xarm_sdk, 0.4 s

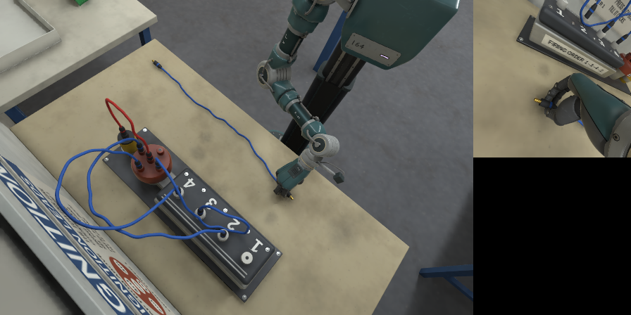R 408 16 21, 5 8 -100, 86 -50 0, 11, tips 14 33 124, 24 58 126, 5 60 124, -10 41 57, -21 40 52. Base. Camera 806 -97 930, -42 -10 -90, -45 88 12
arm.set_servo_cartesian([408.2, 15.7, 20.7, 179.9, -5.1, 59.8])
arm.set_gripper_position(93)
arm.move_thumb(14.3, 33.1, 124.0)
arm.move_index(24.1, 57.8, 125.7)
arm.move_middle(5.4, 59.6, 124.1)
arm.move_ring(-10.0, 41.2, 56.9)
arm.move_little(-21.3, 39.8, 52.1)
base.move(0.0, 0.0, 0.0)

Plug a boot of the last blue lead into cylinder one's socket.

arm.set_servo_cartesian([415.4, 16.0, 84.5, 170.7, 6.2, 62.8])
arm.set_gripper_position(0)
arm.move_thumb(18.0, 60.6, 112.6)
arm.move_index(20.8, 41.9, 119.5)
arm.move_middle(5.2, 49.7, 119.7)
arm.move_ring(-10.4, 42.0, 56.2)
arm.move_little(-21.1, 40.2, 51.7)
base.move(0.0, -0.1, 0.0)
